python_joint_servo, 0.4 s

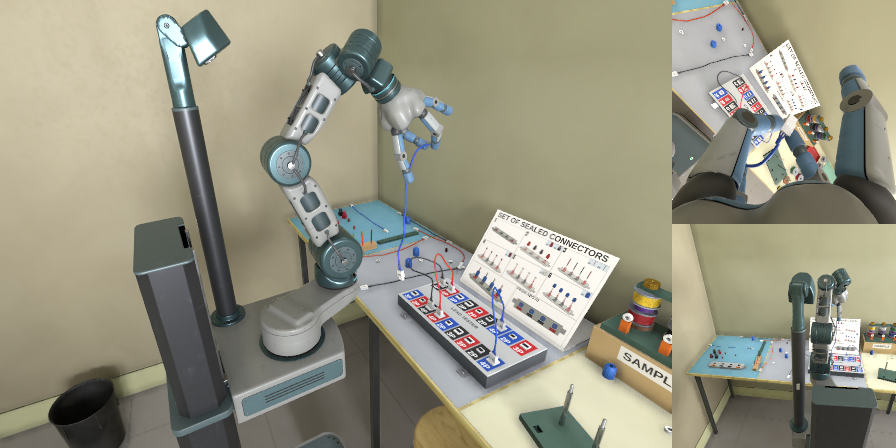R joints -22 27 -31 76 61 93 12, 435 -10 551, 68 -1 -74, 16 -97 16, 10, tips 0 -14 157, 99 0 155, 0 15 157, -97 0 156. Torso joints 592. Base. Camera -129 -678 731, 39 83 -40, 89 -45 -5
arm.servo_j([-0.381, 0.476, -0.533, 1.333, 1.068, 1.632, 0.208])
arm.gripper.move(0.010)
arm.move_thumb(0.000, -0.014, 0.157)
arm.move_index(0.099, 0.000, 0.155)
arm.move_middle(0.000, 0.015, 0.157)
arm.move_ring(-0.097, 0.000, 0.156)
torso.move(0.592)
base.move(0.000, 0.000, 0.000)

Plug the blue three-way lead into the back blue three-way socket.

arm.servo_j([-0.169, 0.189, -0.567, 1.366, 1.251, 1.424, 0.266])
arm.gripper.move(0.000)
arm.move_thumb(0.000, 0.008, 0.143)
arm.move_index(0.099, 0.000, 0.156)
arm.move_middle(0.000, -0.018, 0.133)
